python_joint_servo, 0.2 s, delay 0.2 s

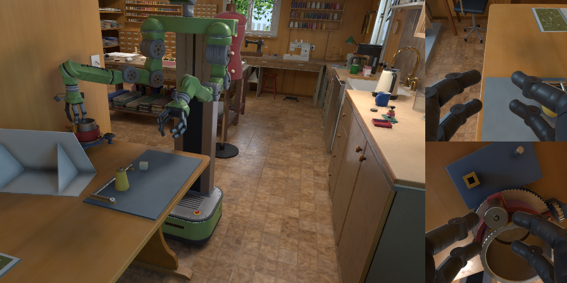R joints 26 2 90 14 50 -134 135, 510 -407 180, 0 0 -100, -36 -93 0, 34, tips 19 -25 146, 18 25 146, -18 25 147, -18 -25 146. L joints 0 -24 92 46 19 -70 109, 682 194 278, 82 0 -57, 0 -100 0, 32, tips 18 23 147, 18 -24 147, -18 -24 146, -18 24 147. Torso joints 685. Base. Camera 1635 678 706, -87 -27 -40, -32 95 5
right.servo_j([0.456, 0.031, 1.567, 0.253, 0.872, -2.342, 2.349])
right.gripper.move(0.034)
right.move_thumb(0.019, -0.025, 0.146)
right.move_index(0.018, 0.025, 0.146)
right.move_middle(-0.018, 0.025, 0.147)
right.move_ring(-0.018, -0.025, 0.146)
left.servo_j([-0.005, -0.422, 1.614, 0.810, 0.333, -1.218, 1.909])
left.gripper.move(0.032)
left.move_thumb(0.018, 0.023, 0.147)
left.move_index(0.018, -0.024, 0.147)
left.move_middle(-0.018, -0.024, 0.146)
left.move_ring(-0.018, 0.024, 0.147)
torso.move(0.685)
base.move(0.000, 0.000, 0.000)

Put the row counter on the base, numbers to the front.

right.servo_j([0.456, 0.075, 1.576, 0.287, 0.993, -2.509, 2.470])
right.move_thumb(0.019, -0.026, 0.147)
right.move_middle(-0.018, 0.024, 0.147)
left.servo_j([-0.005, -0.427, 1.629, 0.792, 0.330, -1.211, 1.907])
left.move_index(0.018, -0.025, 0.146)
torso.move(0.683)
